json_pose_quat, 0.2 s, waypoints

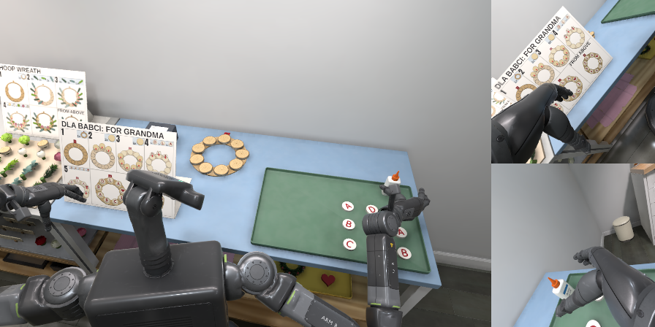R 325 -728 123, 90 -27 -34, -29 -96 0, 96, tips 15 -12 123, 21 105 124, 4 106 125, -12 107 122, -28 104 102. L 338 308 147, 3 -3 -100, -79 61 -4, 96, tips 15 12 123, 21 -106 124, 4 -106 125, -13 -107 122, -28 -104 102. Base. Camera -246 -168 880, 70 -7 -71, -11 -99 -1
{"right": {"position": [0.325, -0.728, 0.123], "rotation": [0.085, 0.810, -0.120, 0.568], "gripper": 0.096, "thumb": [0.015, -0.012, 0.123], "index": [0.021, 0.105, 0.124], "middle": [0.004, 0.106, 0.125], "ring": [-0.012, 0.107, 0.122], "little": [-0.028, 0.104, 0.102]}, "left": {"position": [0.338, 0.308, 0.147], "rotation": [0.008, -0.443, 0.896, -0.020], "gripper": 0.096, "thumb": [0.015, 0.012, 0.123], "index": [0.021, -0.106, 0.124], "middle": [0.004, -0.106, 0.125], "ring": [-0.013, -0.107, 0.122], "little": [-0.028, -0.104, 0.102]}, "base": [0.000, 0.000, 0.000]}

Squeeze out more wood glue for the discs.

{"right": {"position": [0.338, -0.732, 0.108], "gripper": 0.081, "thumb": [0.015, -0.001, 0.124], "index": [0.021, 0.091, 0.125], "middle": [0.004, 0.094, 0.125], "ring": [-0.012, 0.096, 0.122], "little": [-0.028, 0.096, 0.106]}, "left": {"position": [0.338, 0.309, 0.147], "rotation": [0.008, -0.444, 0.896, -0.022]}}
